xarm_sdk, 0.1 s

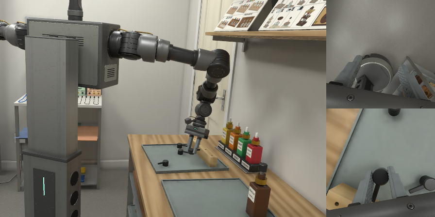R 263 -524 67, -31 13 -94, 36 93 1, 27. L 426 483 235, 1 0 -100, 70 -72 0, 68. Base. Camera -1164 -762 598, 94 26 -22, 29 -96 7
right.set_servo_cartesian([262.7, -523.9, 67.5, 179.5, -19.8, 158.8])
right.set_gripper_position(208)
left.set_servo_cartesian([425.6, 483.4, 234.9, 179.8, -0.3, 44.4])
left.set_gripper_position(522)
base.move(0.0, 0.0, 0.0)

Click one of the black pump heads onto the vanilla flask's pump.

right.set_servo_cartesian([304.3, -548.9, 92.8, 180.0, -19.8, 184.8])
right.set_gripper_position(2)
left.set_servo_cartesian([426.7, 483.8, 234.0, 179.8, -0.1, 44.4])
base.move(0.0, -0.1, 0.0)
